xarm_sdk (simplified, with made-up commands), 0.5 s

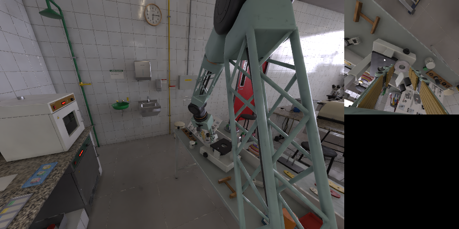R 700 -325 219, 18 -45 -87, 86 50 -8, 56. Base. Camera 68 180 713, 88 -30 -37, -32 -95 0
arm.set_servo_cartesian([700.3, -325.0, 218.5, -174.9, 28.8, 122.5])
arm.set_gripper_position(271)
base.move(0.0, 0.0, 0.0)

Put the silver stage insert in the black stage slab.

arm.set_servo_cartesian([662.5, -435.4, 226.5, -176.3, 31.2, 111.2])
arm.set_gripper_position(204)
base.move(0.1, 0.1, 0.0)
